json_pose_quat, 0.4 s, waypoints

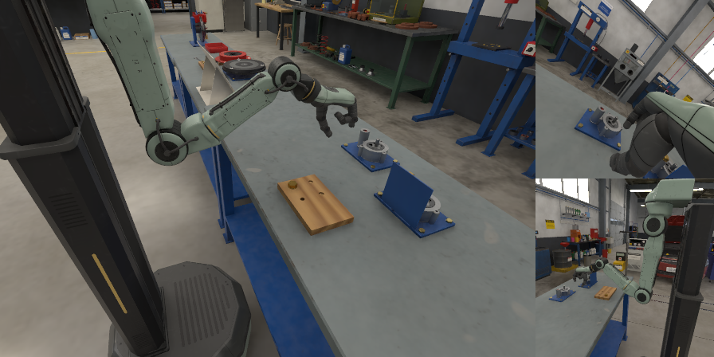R 603 -44 139, 33 -3 -94, 93 -13 34, 34, tips 19 19 149, 20 93 150, 7 52 89, -14 49 80. Base. Camera 112 -688 518, 30 75 -60, 93 -36 1
{"arm": {"position": [0.603, -0.044, 0.139], "rotation": [0.123, 0.742, 0.648, 0.119], "gripper": 0.034, "thumb": [0.019, 0.019, 0.149], "index": [0.020, 0.093, 0.150], "middle": [0.007, 0.052, 0.089], "ring": [-0.014, 0.049, 0.080]}, "base": [0.000, 0.000, 0.000]}

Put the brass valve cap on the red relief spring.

{"arm": {"position": [0.455, -0.111, 0.129], "rotation": [0.049, 0.708, 0.704, 0.030], "index": [0.019, 0.093, 0.150], "ring": [-0.014, 0.049, 0.079]}}
